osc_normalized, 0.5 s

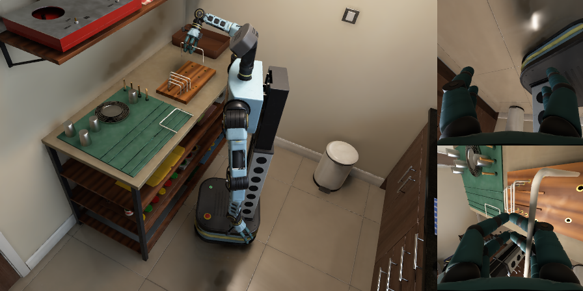R 380 -502 1081, 24 61 -76, -29 -70 -66, 0, tips 18 -8 130, 19 6 130, -19 7 130, -19 -7 130. L -64 328 450, -31 -5 -95, 70 -68 -19, 112, tips 19 66 131, 19 -66 131, -19 -66 131, -19 66 131. Base. Camera 153 1289 2128, -1 -70 -72, -99 -8 10

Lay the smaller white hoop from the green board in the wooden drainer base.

[-0.068, -0.177, 0.002, -0.530, 0.199, 0.013, 1.00, 0.000, 0.000, 0.000, 0.000, -0.007, -0.003, 0.000, 0.000, 0.000, 0.000, 0.000, 0.000, 0.000, 0.000, 0.000, 0.000, 0.000, 0.000, -1.00, 0.000, 0.000, 0.000, 0.000, 0.000, 0.000, 0.000, 0.000, 0.000, 0.000, 0.000, 0.000, 0.000, 0.000, 0.000]
